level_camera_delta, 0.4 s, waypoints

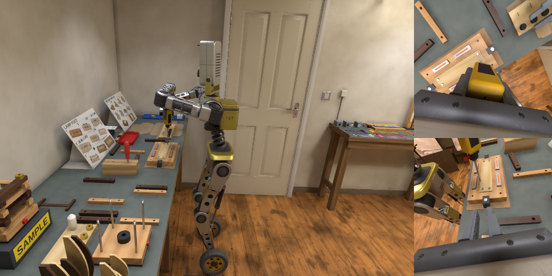R -279 584 1874, 15 55 -82, -98 0 -17, 17. L -249 500 1695, -11 99 10, 70 0 72, 42. Base. Camera 742, 2 35 94, 100 -5 0

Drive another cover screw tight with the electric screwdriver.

R500500500 L501521500500500500489 B500500500
